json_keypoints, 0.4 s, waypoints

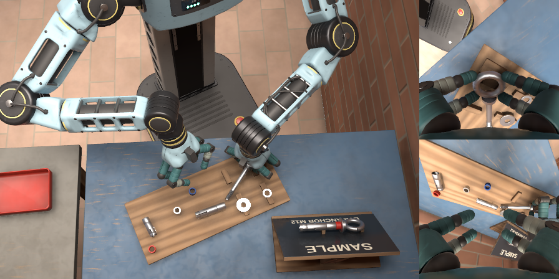R 420 -202 135, 41 7 -91, -33 94 -8, 40, tips 19 -28 112, 19 28 113, -19 28 112, -19 -28 113. L 432 -34 24, 1 10 -99, 87 48 6, 32, tips 19 24 109, 19 -24 110, -19 -23 110, -19 21 108. Base. Camera 708 -297 1228, -30 15 -94, 44 90 0
{"right": {"points": [370.8, -210.7, 244.1, 430.1, -230.7, 137.3, 410.4, -174.2, 132.7], "thumb": [18.6, -28.2, 112.4], "index": [18.6, 28.1, 113.0], "middle": [-18.6, 28.1, 112.4], "ring": [-18.6, -28.0, 113.0]}, "left": {"points": [430.7, -46.4, 143.4, 455.0, -21.3, 25.6, 409.4, -46.6, 22.4], "thumb": [18.6, 24.2, 109.1], "index": [18.6, -24.2, 110.2], "middle": [-18.6, -22.9, 109.9], "ring": [-18.6, 21.3, 107.9]}, "base": [0.0, 0.0, 0.000]}

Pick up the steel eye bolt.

{"right": {"points": [370.4, -210.6, 244.2, 429.7, -230.7, 137.6, 410.1, -174.1, 132.9], "thumb": [18.6, -28.6, 112.4], "index": [18.6, 28.2, 112.9], "middle": [-18.6, 27.9, 112.9], "ring": [-18.6, -28.1, 112.9]}, "left": {"points": [426.5, 20.7, 201.3, 456.9, 0.0, 85.6, 422.1, -13.6, 84.9], "thumb": [18.6, 13.7, 104.1], "index": [18.6, -7.8, 100.7], "middle": [-18.6, -8.5, 101.6], "ring": [-18.6, 8.6, 101.4]}, "base": [0.1, -0.1, 0.000]}
